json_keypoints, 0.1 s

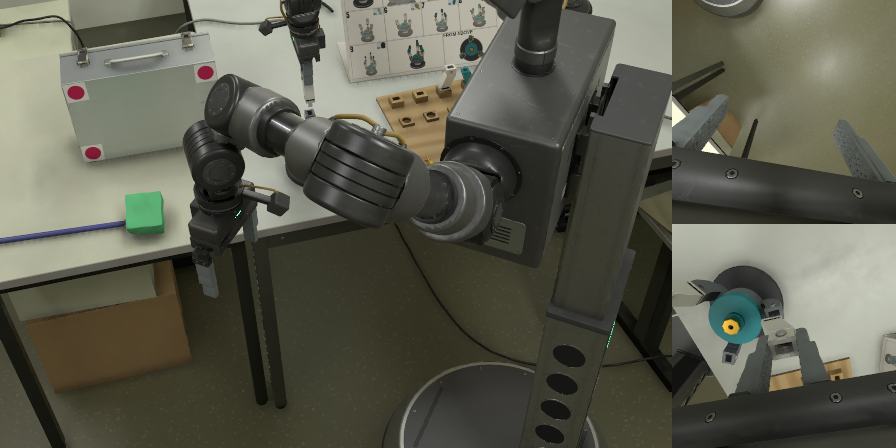R 631 -320 212, 0 0 -100, 61 -79 0, 26. L 359 456 483, 0 0 -100, 0 100 0, 110. Base. Camera -198 1213 1494, 31 -63 -71, -91 -42 -3
{"right": {"points": [631.2, -319.4, 332.4, 617.1, -301.5, 212.4, 645.1, -337.6, 212.4]}, "left": {"points": [359.1, 456.2, 603.0, 359.1, 521.2, 483.0, 359.1, 391.2, 483.0]}, "base": [0.0, 0.0, 0.000]}

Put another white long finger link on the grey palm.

{"right": {"points": [631.8, -317.7, 324.1, 625.4, -309.8, 204.1, 638.3, -325.9, 204.1]}, "left": {"points": [358.9, 455.3, 603.4, 358.9, 520.3, 483.4, 358.9, 390.3, 483.4]}}
